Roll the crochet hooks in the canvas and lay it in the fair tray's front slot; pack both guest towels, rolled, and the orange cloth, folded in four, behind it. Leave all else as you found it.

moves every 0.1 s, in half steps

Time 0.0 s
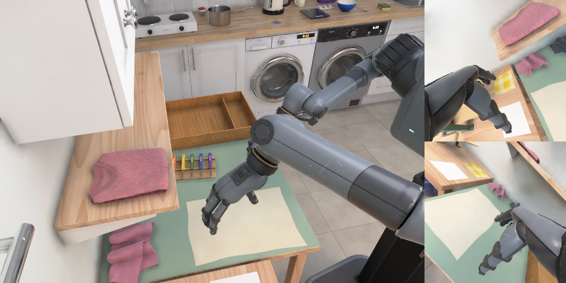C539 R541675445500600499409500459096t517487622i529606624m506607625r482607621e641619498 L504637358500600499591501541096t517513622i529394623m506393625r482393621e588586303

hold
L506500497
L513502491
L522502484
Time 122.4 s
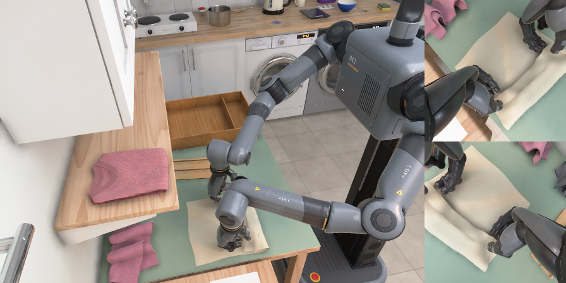C539 R506710426557581515422559479020t517529623i525565625m506565625r487540567e549644498 L513709384561579511579440494020t517471624i525435624m506435624r487459567e591651360

R481486496t500498500i500502500m500502500 L481486496t500503500i500497500m500497500
R483484494500500504500t500496500i500504500m500504500 L483484494500502502500t500503500
R489482493499502508500t500498500i500502500m500502500e490490503 L489482491498502504500i500497500m500498500
R499478490497502512500t500493500i501506500m500507500 L499478486495504511500t500504500i500496500m500496500
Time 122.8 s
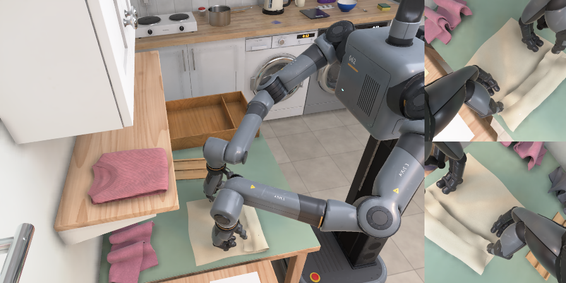C539 R502706424555582514420557479026t517525623i525568625m506568625r487540567e548641497 L509706382560580511580441493026t517474624i525432624m506432624r487459567e589649360

R511476489496502519500t500498500i500502500m500502500 L508474485494508517500t500502500i500498500m500497500
R517476490496502521500t500494500i501506500m500506500 L514474484494510519500t500505500i500496500m500495500
R517476490494504521500t500498500i500501500m500501500 L514476482494510517500t500503500i500498500m500498500
R517478488494504521500t500493500i501506500m500506500 L514476480494508517500t500506500i501495500m500495500
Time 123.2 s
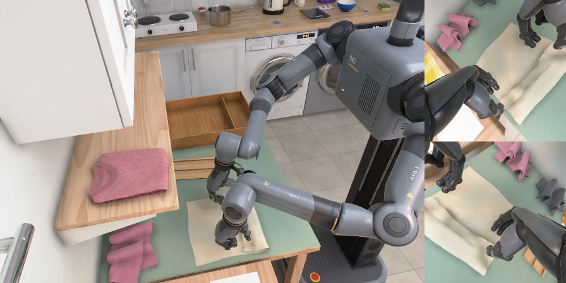C539 R505701422542590510412544479037t517520623i526574625m506574625r487540567e548644503 L511701379549587503587451490035t517479623i526428625m506427625r487459567e596649354

R515482488496502521500t500498500i500501500m500501500 L512478483494508517500t500502500i500498500m500498500
R519486488496502521500t500494500i501506500m500506500 L514478482496510517500t500506500i501494500m500494500
R521488488496502521500t500499500i500501500m500501500 L516476480496508517500t500502500i500498500m500498500
R523492490496500521500t500494500i501507500m500506500 L524478477496506517500t500505500i500495500m500496500
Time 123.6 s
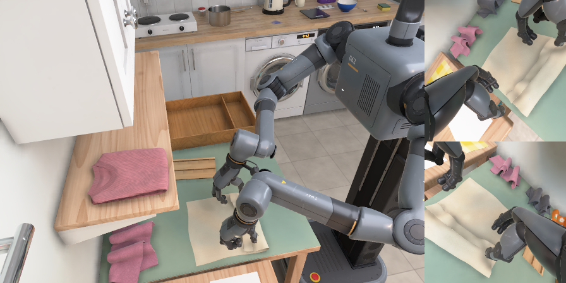C539 R508698419528596506406528480046t516515624i526578625m506578625r487540567e550646507 L513696374537593496592463486045t517484624i526423625m506422625r487459567e605648349

R523494490496500521500t500499500i500502500m500501500 L528478475500506516500t500502500i500498500m500499500
R523494488496502521500t500494500i501506500m500506500 L533480472501506514500t500504500i500497500m500497500
R523496488496502521500t500498500i500501500m500502500 L535482470503504514500t500502500e562484473
R523496490494500521500t500493500i501506500m500507500 L537482468503502514500t500503500i500497500m500497500
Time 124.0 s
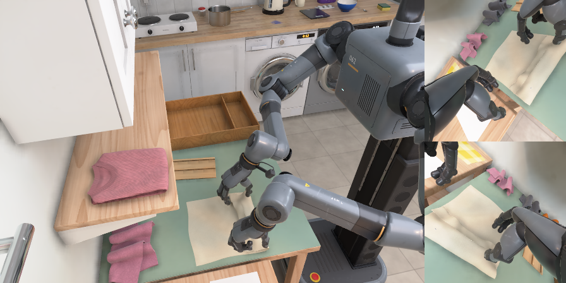C539 R512697416512599503403512480055t516511624i527583625m506583625r487540567e552649509 L520692368526597496595474482051t516487624i527420625m506420625r487459567e617646343

R523496490494500521500t500498500i500502500m500502500 L539482468503504514500
R523496490496502521500t501493500i501506500m500506500 L539482470503504514500i500498500m500498500
R523496490496502521500t501497500i500502500m500502500 L537480470501504514500t500502500i500498500m500498500
R523496488496500521500t500492500i501507500m500507500e504504498 L537480470501502514500
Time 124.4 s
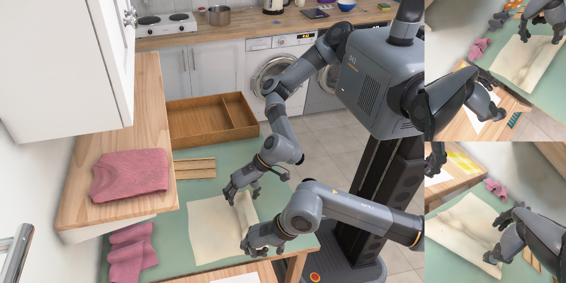C539 R517696414496600499402496481066t517505624i527588625m506588625r487540567e554651510 L528687361514599497597485479055t516489624i527417625m506417625r487459567e632642339

R523496488496500521500t500497500i500503500m500503500e502502496 L537482470503502514500t500502500
R519496490496502519500t500493500i501507500m500507500 L533486472503504512500i500499500m500499500
R517498492496502517500t500497500i500503500m500504500 L530486475503504510500i500499500m500499500
R514498495497500514500t500492500i501508500m500508500 L524488481501502508500
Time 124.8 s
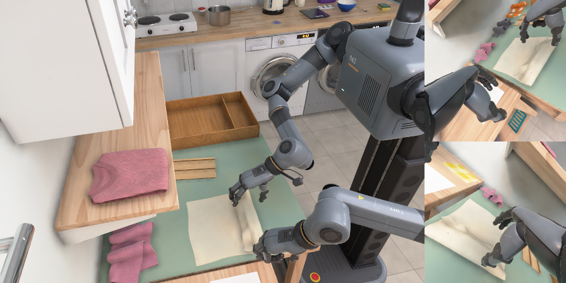C539 R521695411481598496404481482079t517499624i528595625m506595625r487540567e555652509 L535684355505600499597495476058t516491624i527416625m506416625r487459567e645639339

R512498495499500510500t500496500i500504500m500504500 L520490484501502508500
R510498495499500506500t500493499i501507499m500508500 L515494488
R506500497499500506500t500493498i501507498m500508499 L509496493502500504500
L506498495
